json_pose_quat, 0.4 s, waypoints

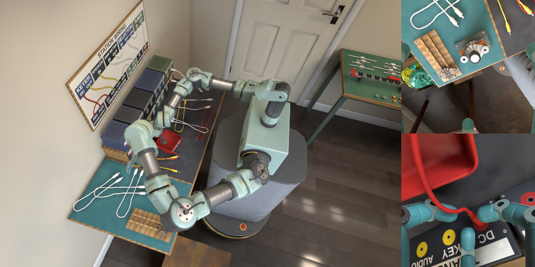R 613 -19 32, 49 -3 -87, 79 44 43, 25, tips 0 -22 133, 18 10 132, -17 9 132. L 458 283 310, 0 0 -100, 0 -100 0, 142, tips 0 82 147, 71 -41 147, -71 -41 147. Base. Camera 201 659 1190, 9 -55 -83, -97 -23 5
{"right": {"position": [0.613, -0.019, 0.032], "rotation": [0.223, 0.514, 0.819, 0.122], "gripper": 0.025, "thumb": [0.000, -0.022, 0.133], "index": [0.018, 0.010, 0.132], "middle": [-0.017, 0.009, 0.132]}, "left": {"position": [0.458, 0.283, 0.310], "rotation": [0.001, 1.000, 0.000, -0.001], "gripper": 0.142, "thumb": [0.000, 0.082, 0.147], "index": [0.071, -0.041, 0.147], "middle": [-0.071, -0.041, 0.147]}, "base": [0.000, 0.000, 0.000]}

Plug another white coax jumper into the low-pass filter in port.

{"right": {"position": [0.565, -0.038, 0.077], "rotation": [0.139, 0.475, 0.866, 0.064], "gripper": 0.024, "thumb": [0.000, -0.021, 0.133], "index": [0.017, 0.010, 0.132], "middle": [-0.017, 0.010, 0.133]}, "left": {"position": [0.458, 0.282, 0.310]}}
